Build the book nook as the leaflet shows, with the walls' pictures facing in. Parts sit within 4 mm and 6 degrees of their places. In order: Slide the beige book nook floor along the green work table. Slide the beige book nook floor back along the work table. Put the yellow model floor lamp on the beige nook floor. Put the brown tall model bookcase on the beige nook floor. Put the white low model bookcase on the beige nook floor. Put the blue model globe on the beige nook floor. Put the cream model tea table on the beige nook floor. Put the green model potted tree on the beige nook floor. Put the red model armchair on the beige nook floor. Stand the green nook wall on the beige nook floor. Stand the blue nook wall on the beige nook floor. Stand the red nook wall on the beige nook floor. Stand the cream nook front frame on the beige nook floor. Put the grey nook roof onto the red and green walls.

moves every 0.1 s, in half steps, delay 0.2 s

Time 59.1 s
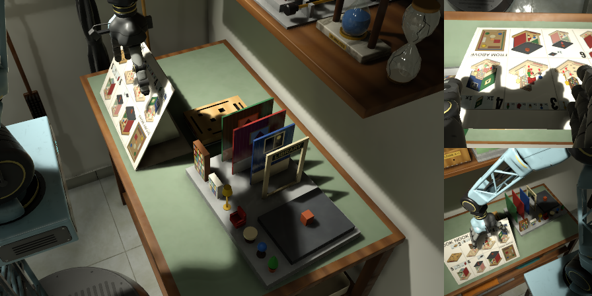C546 R438679504500600500461500592152t500408676i530590678m500590678r470590678e407536422

hold
B495500500
B482500500
B466500500
B453500500
B448500500
B450500500
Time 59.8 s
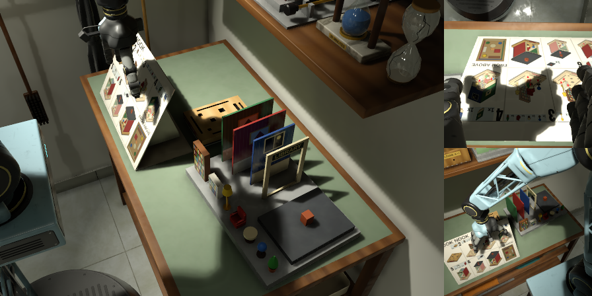C546 R429679501499600500461500592152t500408676i530590678m500590678r470590678e400536419

B459500500
B474500500
hold
hold
hold
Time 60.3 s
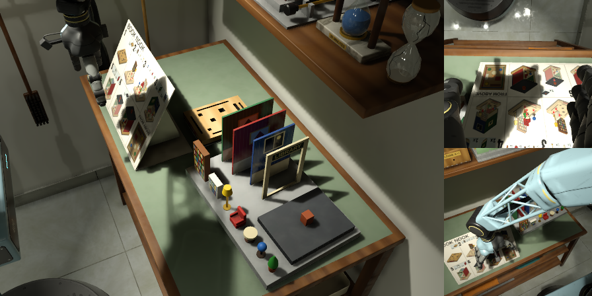C546 R410679493500600500461500592152t500408676i530590678m500590678r470590678e380536410

hold
hold
R502500500
Re494510494
R500498500e487518487
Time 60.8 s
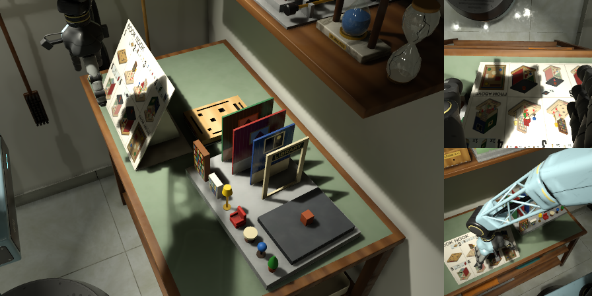C546 R411679493500600500461500592152t500408676i530590678m500590678r470590678e379536410

Re483526483
Re483528481
Re483530481
Re483530483
R500500498e485526487
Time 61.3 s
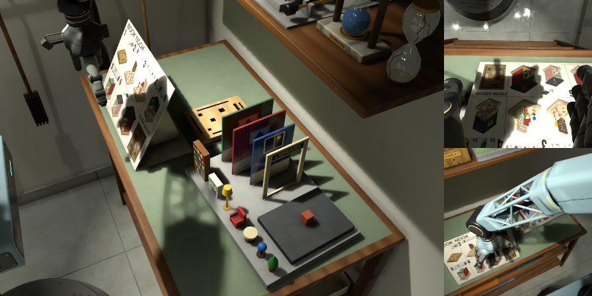C546 R411679493500600500461500592152t500408676i530590678m500590678r470590678e377540407

Re489520489
R500502500
R500502500
hold
hold
